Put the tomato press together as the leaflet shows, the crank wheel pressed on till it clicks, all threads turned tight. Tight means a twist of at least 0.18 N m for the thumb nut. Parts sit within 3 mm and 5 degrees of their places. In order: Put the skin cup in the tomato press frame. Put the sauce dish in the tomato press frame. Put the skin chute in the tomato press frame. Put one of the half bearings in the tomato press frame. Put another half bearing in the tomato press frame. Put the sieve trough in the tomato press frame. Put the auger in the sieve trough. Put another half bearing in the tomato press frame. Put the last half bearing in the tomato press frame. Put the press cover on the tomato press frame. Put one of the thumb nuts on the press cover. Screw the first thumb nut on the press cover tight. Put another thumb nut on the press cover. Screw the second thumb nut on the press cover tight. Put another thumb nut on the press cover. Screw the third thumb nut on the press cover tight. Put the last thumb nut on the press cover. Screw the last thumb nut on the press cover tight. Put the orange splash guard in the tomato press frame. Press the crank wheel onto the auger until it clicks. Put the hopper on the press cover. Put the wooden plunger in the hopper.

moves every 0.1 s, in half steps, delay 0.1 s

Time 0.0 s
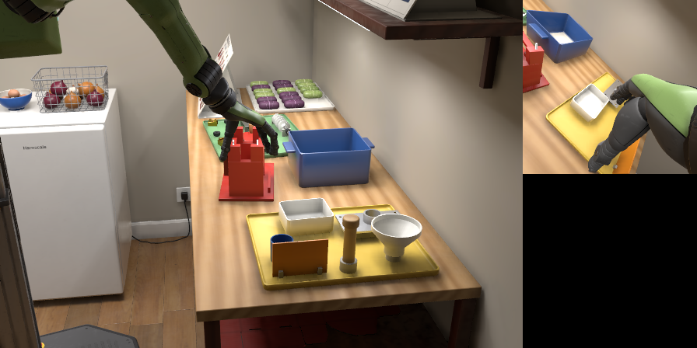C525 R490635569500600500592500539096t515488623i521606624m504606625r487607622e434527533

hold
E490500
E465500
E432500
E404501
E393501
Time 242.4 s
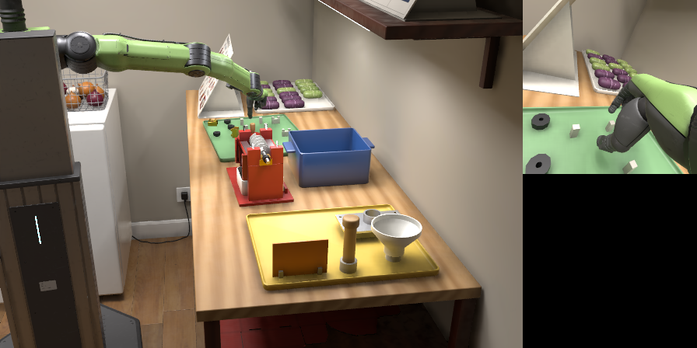C525 R490679786479592532537477590028t514517624i515576625m506543574r490540566e448611701

R483480452494484532500
R482476448492486533500
R481472441493486535500
R480468437493486535500
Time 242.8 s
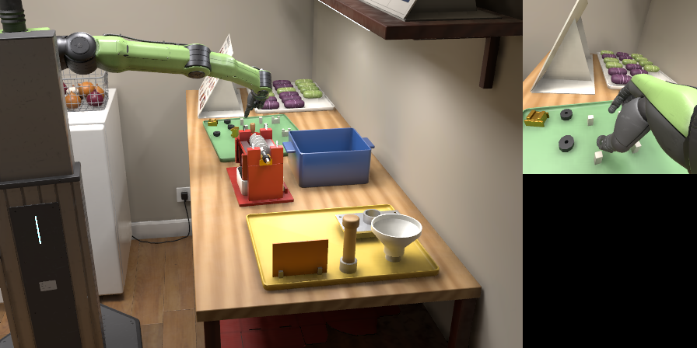C525 R487675777458587525532488594028t514517624i515576625m506543574r490540566e448611701

R478468434492486533500
R476476430489486532500
R477498432489490528500
R485544453494500513500
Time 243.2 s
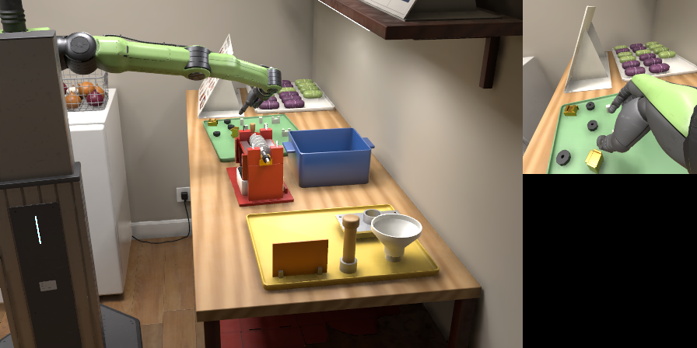C525 R481670761435575514524502597028t514517624i515576625m506543574r490540566e448613699

R490582476499508498500
R492590491502512492500
R492576495501512490500
R496542498
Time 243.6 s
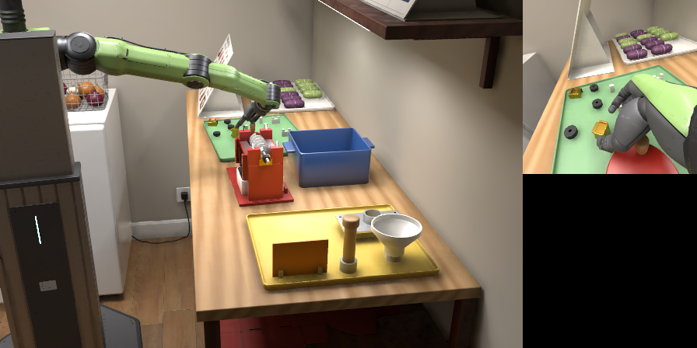C525 R480684758437576518529501596028t514517624i515576625m506543574r491541563e448618693

R499526494r499498505
Rr500500502
hold
hold
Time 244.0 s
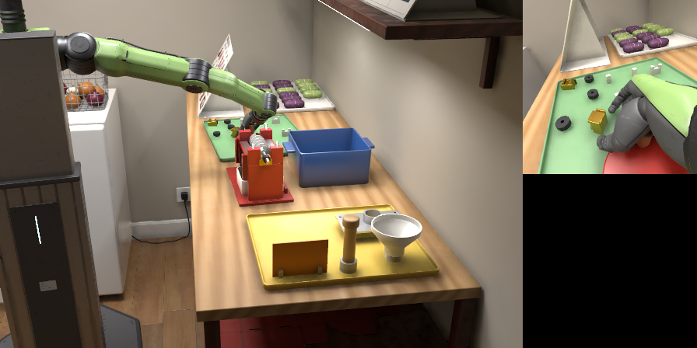C525 R480689757439577519531501595028t515517624i515576625m506543574r490540566e448620692

hold
R498498501
hold
hold
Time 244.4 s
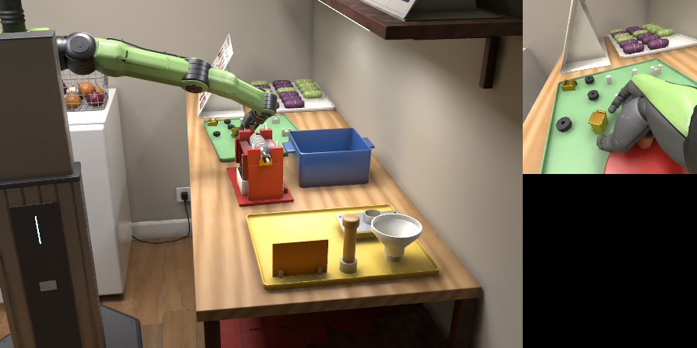C525 R480688758439577519531501595028t515517624i515576625m506543574r490540566e448620692

hold
R497496499
R500488500e500486500
R500474500e500474500
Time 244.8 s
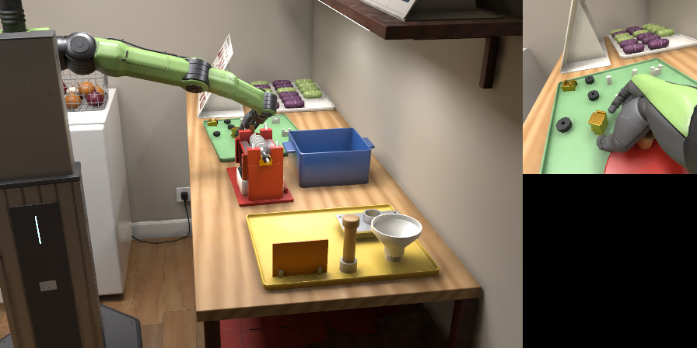C525 R480687758439577519531501595028t515517624i515576625m506543574r490540566e448619692

R500466500e500466500
R497470499e500470500
hold
hold
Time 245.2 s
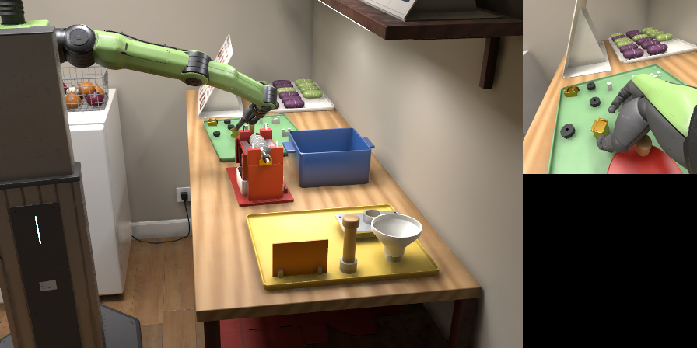C525 R480682758439577519531501595028t515517624i515576625m506543574r490540566e448613692

hold
hold
hold
R489514502500502500500
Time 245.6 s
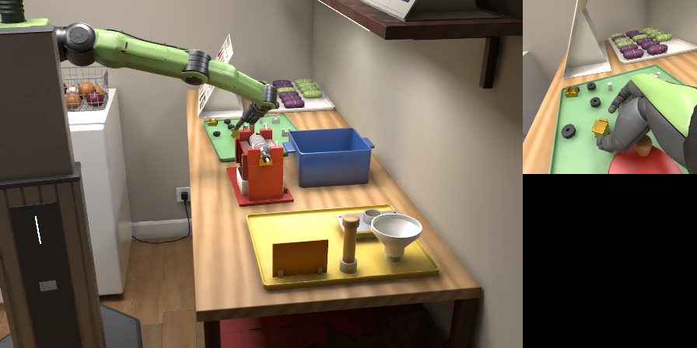C525 R480682758439577519531501595028t515517624i515576625m506543574r490540566e448614692

R483530506501504502500
R486536504502506499500
R494530501500506496500
R499518498
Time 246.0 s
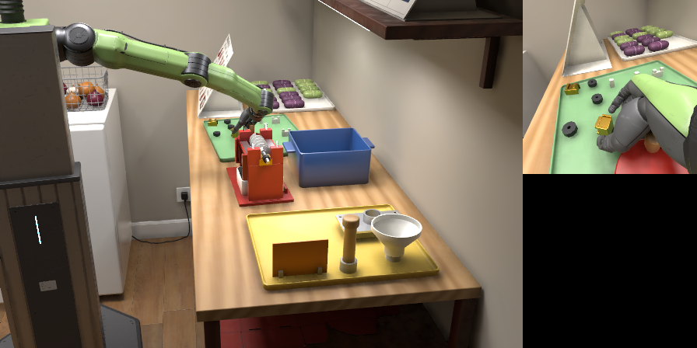C525 R477688758440577521534500594028t515517624i515576625m506543574r490540566e448616690

R499506498
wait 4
R500500500
hold
hold
Rt500504500i500496500
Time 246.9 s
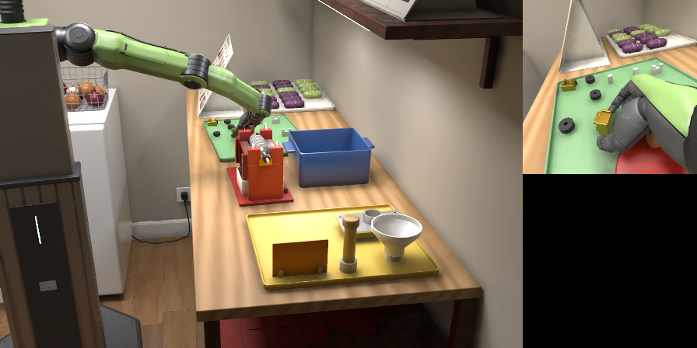C525 R477689758441578522535501594027t515517624i515576625m506543574r490540566e448616690

Rt500512500i500489500
Ri500489500
Rt500504500i500495500
Rt501504499i501495499m500500499r500500499
Rt501510497i501489497m500500497r500500497
